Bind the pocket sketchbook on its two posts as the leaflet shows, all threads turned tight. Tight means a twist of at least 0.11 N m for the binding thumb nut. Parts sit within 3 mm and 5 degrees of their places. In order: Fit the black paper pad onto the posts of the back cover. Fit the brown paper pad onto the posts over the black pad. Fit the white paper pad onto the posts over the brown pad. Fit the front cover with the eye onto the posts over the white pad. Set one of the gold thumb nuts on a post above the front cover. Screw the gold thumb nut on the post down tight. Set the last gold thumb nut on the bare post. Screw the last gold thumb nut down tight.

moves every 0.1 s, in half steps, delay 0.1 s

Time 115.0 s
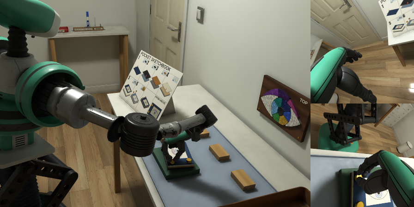C527 R522673479500600499407501536003t515540622i523556624m505559624r490542556l478541551e493606417 L361596627501600500431500427096t515512623i521394624m504394625r487393622l472396602e298609578

R501506501500606500500
R501506501501606499500
R503508500501608499500
R501508499500608500500
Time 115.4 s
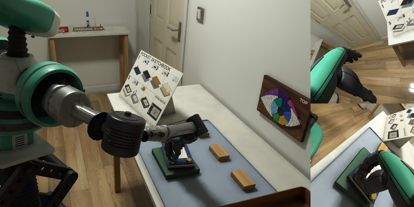C527 R522673479501600499460501592003t515540622i523556624m505559624r490542556l478541551e484597402 L360596627501600500431500427096t515512623i521394624m504394625r487393622l472396602e298609578

R503508497500606500500
R503508497500598497500
R501506499503566500500
R500506500504528502500
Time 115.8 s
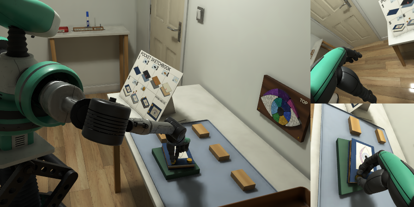C527 R522673479501600498531501595003t515540622i523556624m505559624r490542556l478541551e476585396 L360596627501600500431500427096t515512623i521394624m504394625r487393622l472396602e298609578

hold
hold
R500498500i499492497r499501499
R500496500500496500500t502513494i499496498m500494496r499500501l500500501
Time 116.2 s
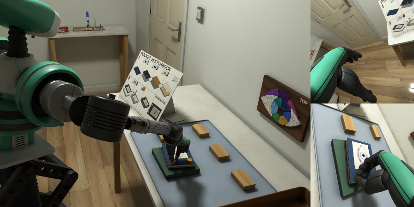C527 R522673479500600500538500593003t515540622i523556624m505559624r490542556l478541551e475582395 L361596627501600500431500427096t515512623i521394624m504394625r487393622l472396602e298609578

R500496500500482500500t501498500i500505501m501503499r500497503l500499503
R500496500499462499500t500486502i501512501m501510500r500497507l501498507
R500496500499438499500t499482503i501513502m501510501r500499508l501499505
R500498500500418500500
